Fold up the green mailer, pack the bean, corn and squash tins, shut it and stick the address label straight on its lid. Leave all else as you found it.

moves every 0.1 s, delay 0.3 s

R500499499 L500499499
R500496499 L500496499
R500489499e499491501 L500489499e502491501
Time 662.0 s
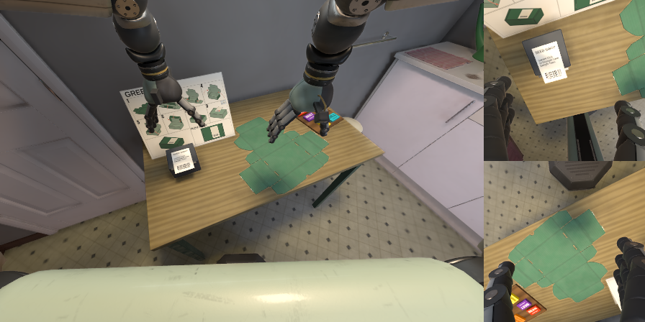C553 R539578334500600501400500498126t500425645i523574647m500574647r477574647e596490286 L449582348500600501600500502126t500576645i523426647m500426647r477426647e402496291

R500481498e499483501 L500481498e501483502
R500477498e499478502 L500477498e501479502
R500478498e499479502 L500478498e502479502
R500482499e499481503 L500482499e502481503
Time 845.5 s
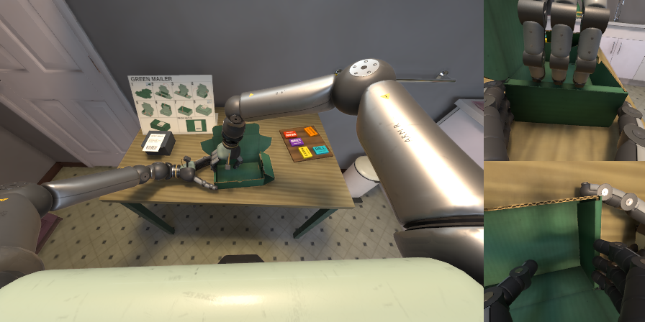C553 R482647353480598502402480494070t500456645i523545646m500544646r477543646e558542324 L469654350597521509509500400126t500576644i523424646m500425646r477426647e377585283

R506520497i500490501m500494501r500499501 Lt500486505i500506502m500509503r500511503
R506522497i500489500
R506524497500500495500i500488500m500493500 Lt500487504i500505502r500510503
R506525497m500492500r500497500 Lt500488504m500509503
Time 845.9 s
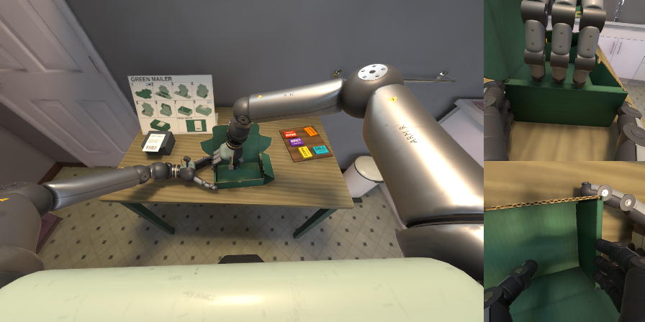C553 R483648354473596501404473493071t500456645i523546647m500545646r477544647e563545324 L468654350597521509509500400126t500577644i523424646m500425646r477426647e377585284

R506524496i500486501r500497501 Lr500511504
R506523496i500485501m500491501r500496501 Lt500487505
Ri500484501m500490501 Lt500489504m500508503
Ri500483501m500489501r500495501 Lt500490504i500504501r500510503
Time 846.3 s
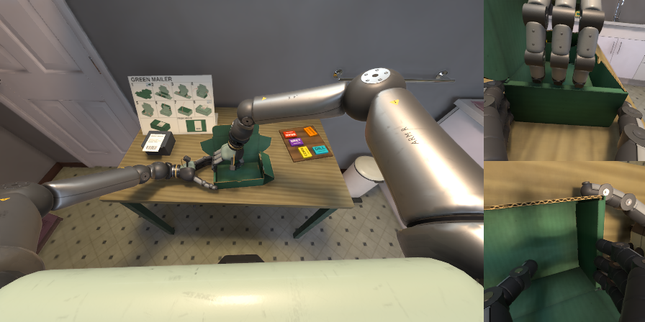C553 R483649354469595501405470493072t500456645i523547646m500546646r477545646e565546325 L468654350597521509509500400126t500577644i523424646m500425646r477426646e377586284

R506522496t500502500i500490501m500493501r500496501 Li500503501m500507503
R506518496t500505500i500492501r500494500 Lt500491504r500509503
R506512496i500490500m500490500r500491500 Lt500489504i500504501m500508503r500510503
R505503496t500505500i500487500m500488500r500489500 Lt500486505i500505502m500510503r500511504
R505492497502500492500t500505500 Li500504502m500509503
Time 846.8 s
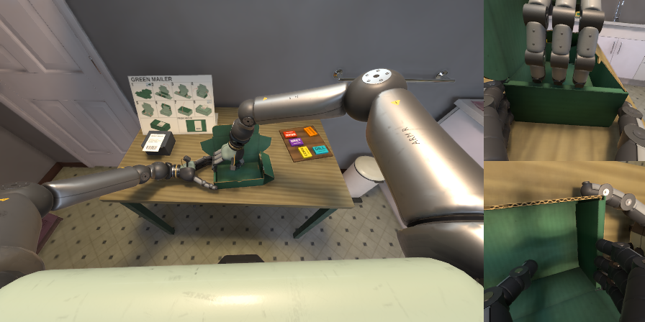C553 R483649354469595501405470493072t500457645i523548646m500546646r477546646e566546324 L468654350597521509509500400126t500577644i523424645m500425646r477426647e377586284

R506476498506500496500t500503500i500498500m500498500r500501500e500478498 Lt500485505r500511504
R507462500510500501500t500514498i500496500m500497500r500497500e515470495
R518468499509500503500t500523495i500492499m500492499r500491499e526479494
R530479499506500503500t500500501i500495500m500496500r500496500e537488492
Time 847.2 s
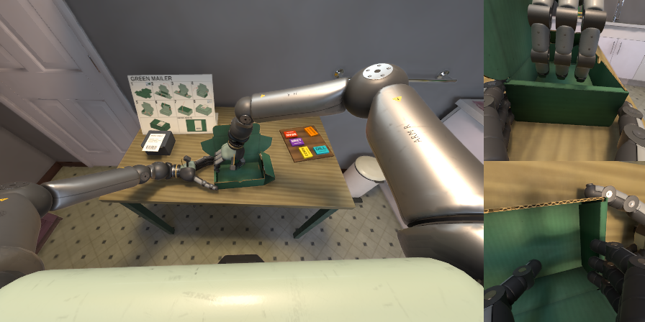C553 R485646352475597502403475493058t500462645i523538646m500537646r477537646e565544323 L469654349597521509509500400126t500577644i523425646m500426646r477427647e377585282

R549488499503500503500t500493501e551495487 Lt500488504i500503501m500508503
R567493499501499504500t500488502e566497478 Lt500490504m500507503r500510503
R574496499500499505500i500500501e569500471 Li500502501r500509503
R569498500499499506500e561504468 Lt500491504i500501500m500506502
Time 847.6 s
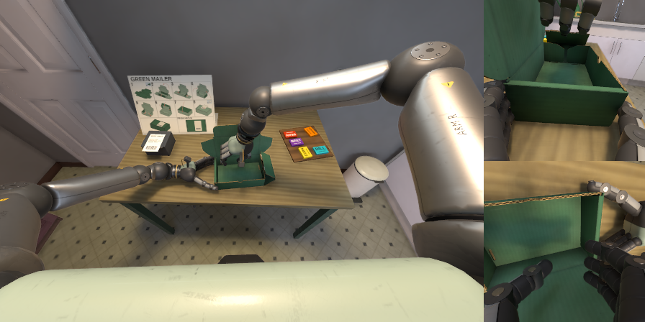C553 R498634353470595514405472490046t500471644i523534646m500534646r477533646e583534319 L469654349597521509509500400126t500577644i523424646m500426646r477427647e377585283

R560500506500500509500
R551501512501502513500
R545503513501502515500 Lt500487505i500502501m500506502r500509503
R537504511501501513500 Lt500485505m500507502r500510503
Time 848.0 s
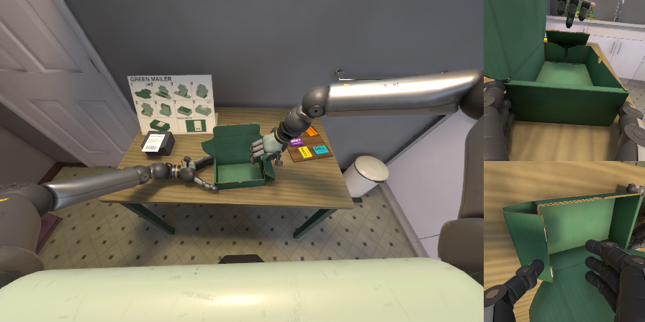C553 R526632354461591513408462489053t500464645i523535647m500535646r477534646e611536304 L469654349597521509509500400126t500578644i523424646m500426647r477427647e376585283

R532511507500501510500 Lt500484505i500503501
R526517504500500507500 Lr500511503
R519520502500500505500e506511495 Lt500486505m500508503
R514520501500500505500e503508499 Lt500487505i500502501
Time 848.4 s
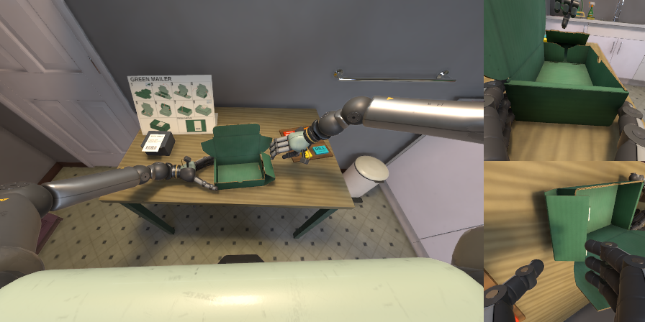C553 R544635359445582515417445491053t500464645i523534647m500535646r477534646e625544291 L469654349597521509509500400126t500577644i523424646m500426646r477427647e376585283

R508512500e501507500 Lt500489505i500501501m500507503r500510503
Lt500489504r500509503
Lm500506502
hold
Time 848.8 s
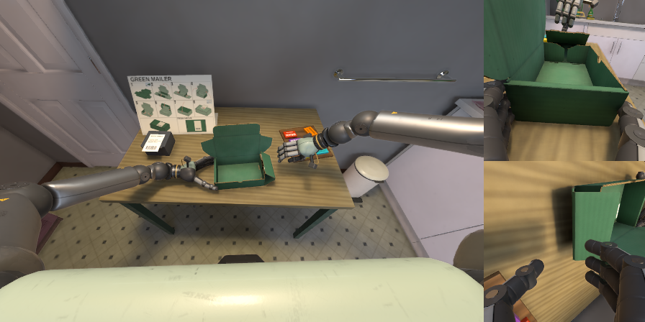C553 R550643359439578515421440491053t500464645i523534647m500535646r477534646e627548289 L469654349597521509509500400126t500577644i523424645m500426646r477427647e376585283

Lt500488505r500510503
hold
R499500499 Lt500490504m500506502r500509503
Lt500489504
hold
R499499499 Lt500488504
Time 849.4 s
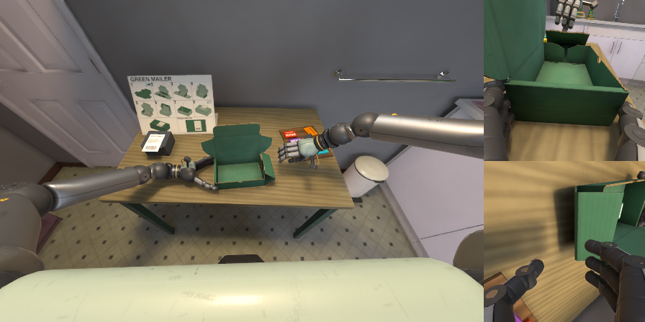C553 R550643359439578515421440491053t500464645i523534647m500535646r477534646e627548289 L469654349597521509509500400126t500578644i523424646m500426646r477427647e376585283

Lr500510503
Lt500487505
R499503499499500504500 Lt500488504
R496509499498500511500 Lt500490504r500509503
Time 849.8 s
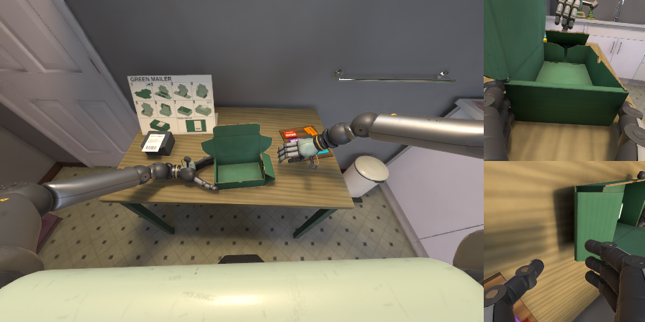C553 R550643359439578515421440491053t500464645i523534647m500535646r477534646e627548289 L469654349597521509509500400126t500577644i523424646m500426646r477427647e376585283

R492513499498500516500 Lt500491504m500505502
R489513499498499518500 Lr500508503
R483509498499499515500 Lt500491504r500507503
R476504497500500509500 Lt500489504r500508503
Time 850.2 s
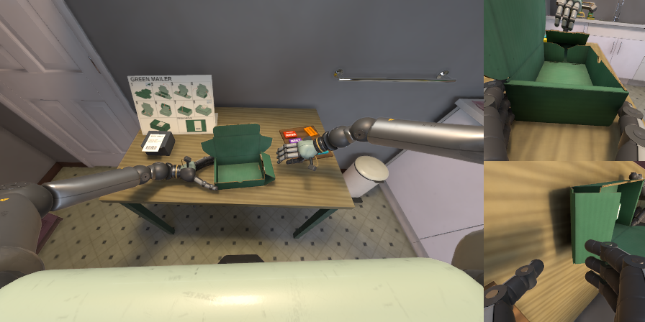C553 R548646359429569513430429492053t500464645i523534647m500535646r477534646e627554289 L469654349597521509509500400126t500578644i523424646m500426646r477427647e376585283

R471500496 Lt500488505m500506502r500509503
R470498496502501501500e492503509 Lt500487505
R472498496502502499500 Lt500487505i500502501m500507503r500510503
R474497496503502498500
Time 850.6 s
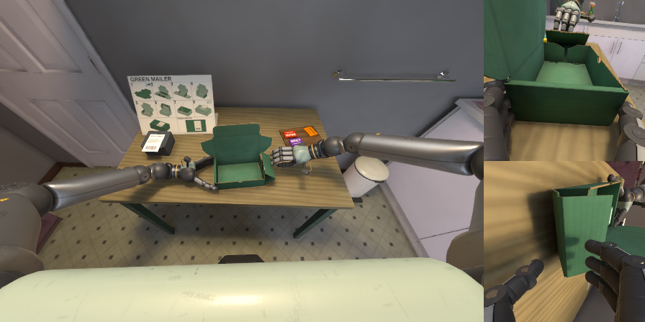C553 R539649358419558512441420492053t500464645i523534647m500535646r477534646e625560290 L469654349597521509509500400126t500578644i523424646m500426646r477427647e376585283

R476498496504503495500
R477499496506504489500
R481499496507504486500
R486501496506504485500
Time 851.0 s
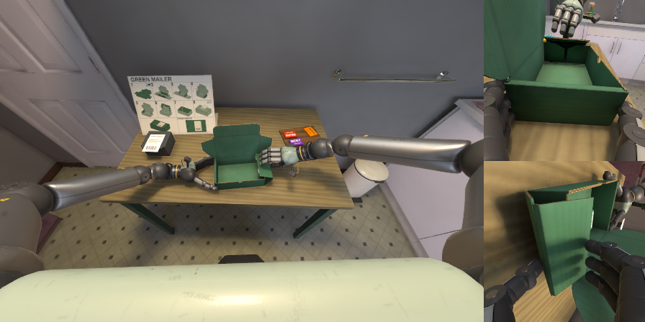C553 R526649357422560517438422491053t500464645i523534647m500535646r477534646e623561294 L469655349597521509509500400126t500578644i523424646m500426647r477427647e377586283

R492502498504503488500
R496501499
hold
R500500499500500500500
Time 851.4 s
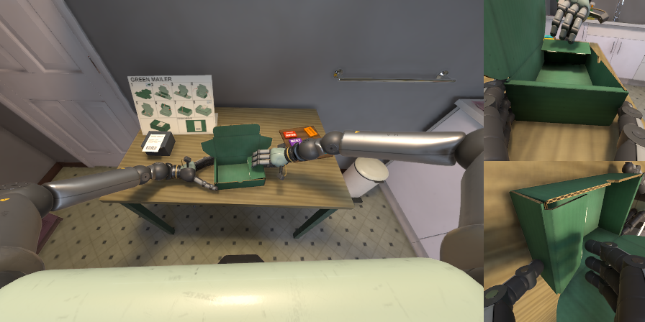C553 R521649357437573527423437489053t500464645i523534647m500535646r477534646e619558298 L469655349597521509509500400126t500577644i523424646m500426647r477427647e377586283

Rt500500501
hold
R499501499502501497500i500496499m500497500r500497500e494496506
R498503499505504490500i500492499m500493500r500493500
R496504499507506485500t500499500i500489500m500490500r500490500
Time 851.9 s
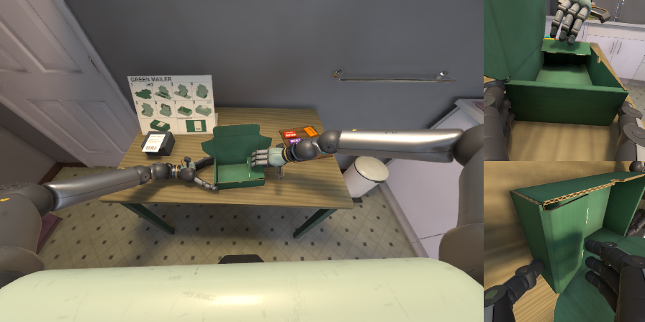C553 R520649357438574527422439489053t500464645i523534647m500535646r477535646e619557299 L469655349597521509509500400126t500577644i523424646m500426647r477427647e377586283

R497506498508506483500i500489500m500489500r500488500
R498507498510506483500t500506499i500499500m500499500r500499500
R499509498514506483500t500507499i500503500
R500509498516506483500t500510499i500501500m500501500r500501500
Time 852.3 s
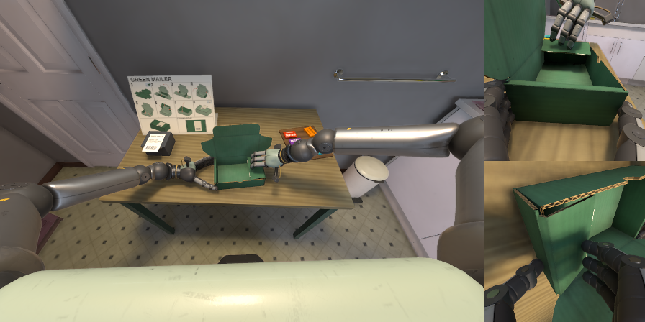C553 R520650357452580536413452490046t500464645i523527646m500528646r477528647e613554304 L469655349597521509509500400126t500577644i523424646m500426647r477427647e377586283

R501508498515505485500t500507499i500497499r500498499
R501507498515504487500i500494499m500497499e470507517
R502507498515503488500t500505499i500494499m500496499r500496499
R502506499513502490500t500505499i500495499m500496499r500496499
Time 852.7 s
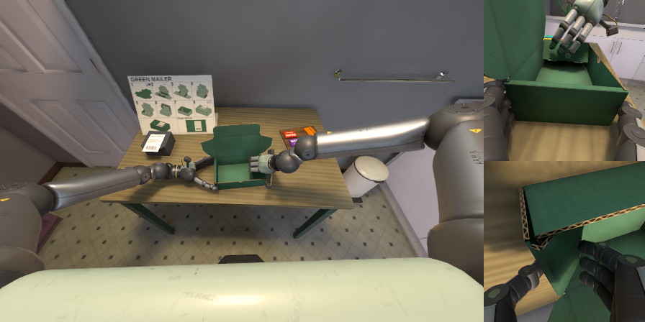C553 R520654357476580555403478490039t500470644i523526646m500527646r477527647e602556311 L469655349597521509509500400126t500577644i523424646m500426647r477427647e377586283

R502505499510501492500t500506500i500496500m500496500r500496500
R501503499508500494500t500506499i500496500m500496500r500496500
R501503499506500495500t500507499i500496500m500496500r500496500
R501502499504500497500t500508498i500495499m500495499r500495499 Lm500507502r500511503
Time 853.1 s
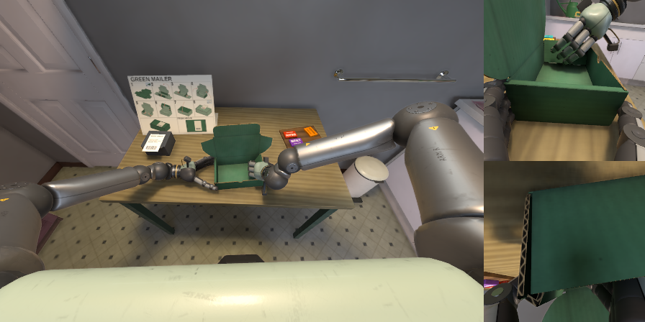C553 R521656357491570571400496491031t500475643i523520645m500523645r477522645e593560316 L469654349597521509509500400126t500577644i523424646m500426647r477427647e377585283

Rt500508498i500495499m500495499r500495499
R501502499501500499500t500509498i500494499m500495499r500495499
Rt500510498i500494499m500496500
R500502498t500510497m500496499r500496499
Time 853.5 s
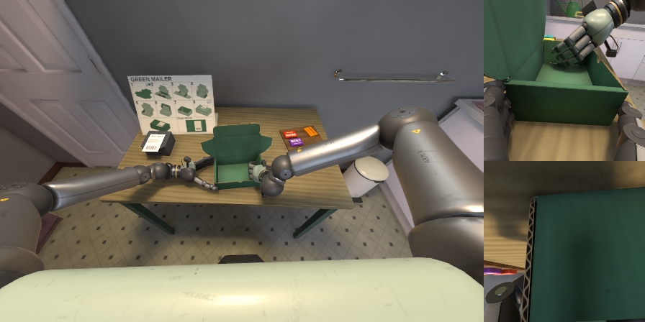C553 R521656357494565576400502491022t500479643i523516645m500518645r477518645e591562317 L469654349597521509509500400126t500577644i523424646m500426647r477427647e377586283

Ri500497500m500497500r500497500
Rt500506498i500499500m500499500r500499500
Rt500503500i500501501m500502501r500502501 Lt500488504m500506502r500510503
Rt500509497i500495498m500499500r500499500
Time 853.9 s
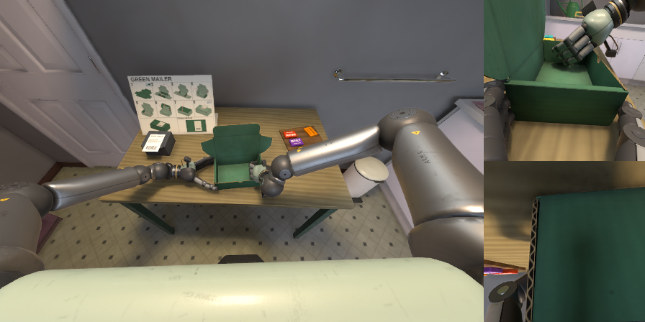C553 R521656357495565576400502492015t500481643i523513645m500514644r477513644e591564316 L469654349597521509509500400126t500577644i523424646m500426646r477427647e377586283

R500502498501499501500t500515495i500492497m500496499r500496499 Lt500489504
R500502498501499502500t500516494i500491496m500495498r500495498
R500501498501499502500t500517493i500491497m500494498r500494498 Lr500509503
R499501498501499504500t500517494i500492498m500495499r500495499 Lt500490504m500505502r500508503
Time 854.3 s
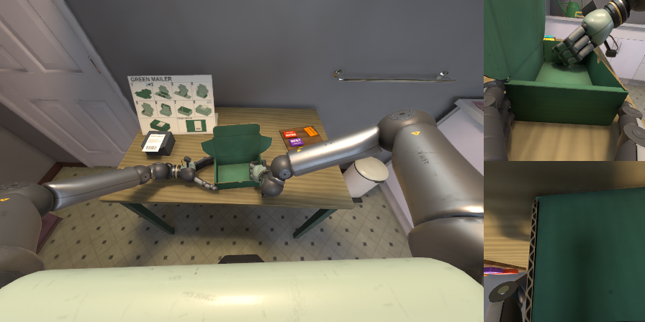C553 R521656357495565576400502492016t500480644i523514645m500514645r477513645e591564316 L469654349597521509509500400126t500577644i523424646m500426646r477427647e377586283

R498501497500498507500t500517493i500493498r500495499 Lm500504502
R498500497500498509500t500518493i500494498m500495499r500494498e502480502 Lt500491504r500507503
R498499497500498510500t500518492i500494498m500494498r500491497e507488497 Lt500489504m500505502r500508503
R498498498499499510500t500519491m500493497r500490496 Lt500487505m500507502r500510503
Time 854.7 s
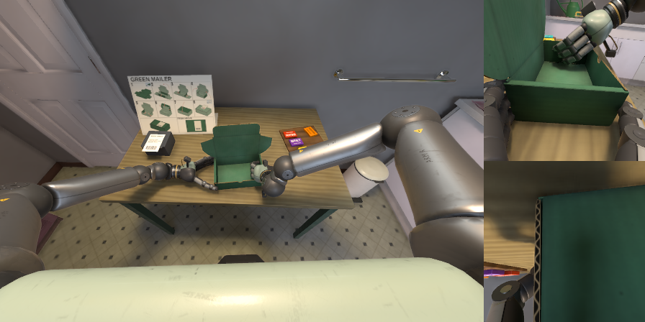C553 R522657357493565576400497493005t500485643i523507643m500508643r477508644e592558317 L469654349597521509509500400126t500578644i523424646m500426646r477427647e377585283

R498498498499499509500t500519491i500494498m500492497r500488495e508495497 Lt500486505
Rt500520491r500486494 Lt500485505i500503501
R498498499500499500500t500521490m500491496r500485493e506506497 Lt500486505
R497499499501500496500r500484493e506514497
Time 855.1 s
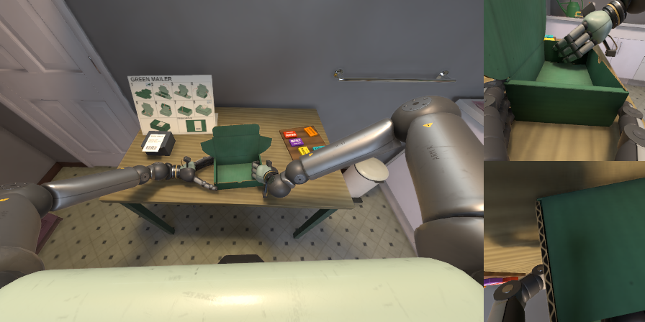C553 R522656357484564575401485492004t500486643i523505644m500508644r477510645e595555315 L468654349597521509509500400126t500578644i523424646m500426646r477427647e376585283

R497500499501500493500e504521496 Li500502501m500507503r500511503
R498500499501500492500
R498501500501500492500
R498501500501500493500
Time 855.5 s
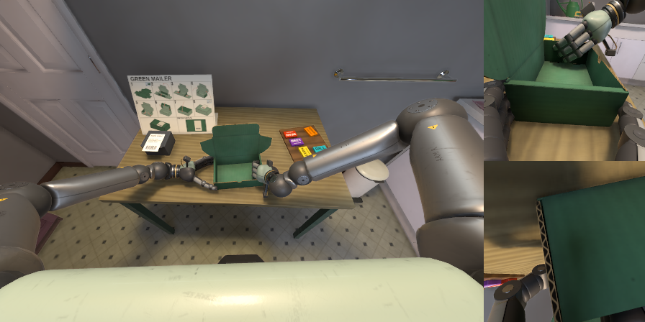C553 R522656357486564576401488491004t500486643i523506644m500508644r477509645e597560314 L468654349597521509509500400126t500577644i523424646m500426646r477427647e377585283

hold
Ri500492497m500490495r500488493
R499501499501501500500
hold
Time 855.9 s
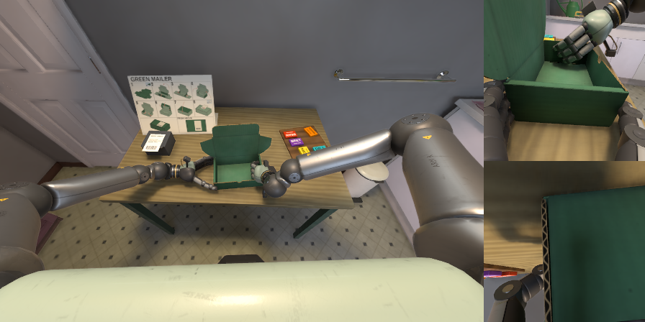C553 R522656357492565576400499490004t500486643i523507644m500508644r477508644e597565313 L468654349597521509509500400126t500577644i523424646m500426646r477427646e377585283

hold
hold
Lt500493503i500501500m500504501r500506502
L502499499t500501500i500500501m500500501r500500501
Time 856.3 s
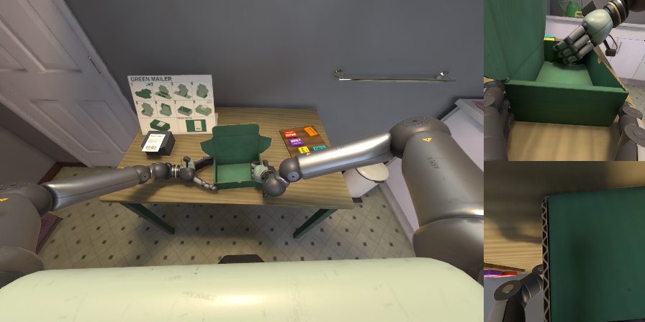C553 R522656357492565575400499491003t500486643i523507644m500507644r477508644e598566313 L468654349597521509509500400126t500578644i523423645m500425646r477426646e377585283

L500499499i500499500m500499500r500499500
L497499499t500500499i500499499
Rt500520491i500493498m500489495r500487494 L490499498t500500499i500499499m500500499r500499500
L484498497t500501499m500499498r500499499
L479497497t500505497i500495497m500495497r500495497
Rm500489494r500486492 L480496498t500504498i500497498r500495497
L488497499
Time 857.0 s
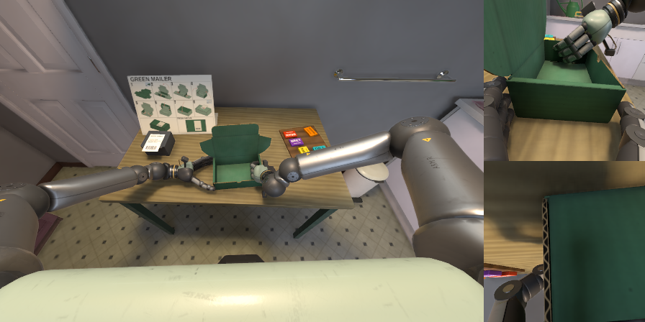C553 R522656356492565575400499491003t500486643i523507645m500508644r477508644e598566313 L464654348597521509509500400126t500579643i523422645m500425646r477425646e375584281

L496498499
hold
hold
hold
